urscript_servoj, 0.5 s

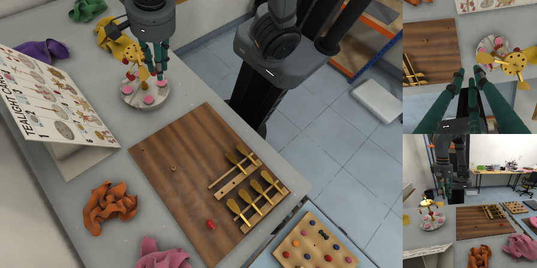R joints -33 59 13 98 -26 82 98, 484 -71 239, -1 -4 -100, 55 -83 3, 28. Torso joints 713. Base. Camera 708 309 700, -35 -29 -89, -75 66 8
servoj([-0.5721, 1.0247, 0.2245, 1.7035, -0.4539, 1.4284, 1.7097])
rq_move(199)
set_torso([0.713])
set_base([0.000, 0.000, 0.0000])

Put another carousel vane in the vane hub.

servoj([-0.7906, 0.9395, 0.1734, 1.9899, -0.3455, 1.1489, 1.3668])
set_base([0.000, 0.000, -0.0001])
